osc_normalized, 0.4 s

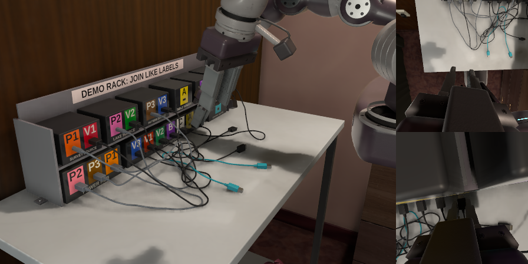R 657 -154 48, 40 3 -92, -2 -100 -5, 19. L 349 292 294, 29 -7 -95, -21 -98 1, 30. Base. Camera 42 852 490, 48 -79 -38, -85 -52 1

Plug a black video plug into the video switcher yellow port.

[0.094, 0.001, -0.002, 0.000, -0.011, -0.001, 1.00, -0.004, 0.000, 0.001, 0.000, 0.000, 0.000, 0.36, 0.000, 0.000, 0.000]
